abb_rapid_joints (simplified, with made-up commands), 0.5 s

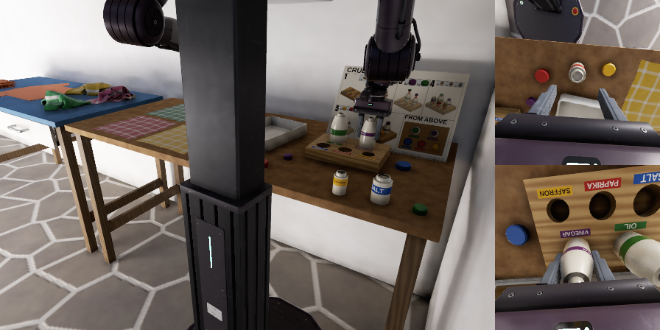R joints 15 -1 -15 67 -19 -81 31, 501 -104 880, 0 1 -100, -5 100 1, 46. L joints -49 -6 12 130 -30 -79 19, 201 242 947, 0 0 -100, -5 100 0, 70. Torso joints 945. Base. Camera -566 -395 1232, 73 55 -41, 60 -80 -1
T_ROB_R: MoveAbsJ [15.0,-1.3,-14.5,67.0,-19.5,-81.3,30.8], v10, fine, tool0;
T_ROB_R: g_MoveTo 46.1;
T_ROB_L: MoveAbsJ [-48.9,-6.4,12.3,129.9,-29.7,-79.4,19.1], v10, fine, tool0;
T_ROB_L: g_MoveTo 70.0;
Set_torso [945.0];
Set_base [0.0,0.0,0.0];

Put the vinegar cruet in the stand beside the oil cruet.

T_ROB_R: MoveAbsJ [16.5,-0.4,-16.0,62.9,-21.9,-78.0,34.0], v40, fine, tool0;
T_ROB_R: g_MoveTo 36.2;
Set_base [0.2,0.0,0.0];
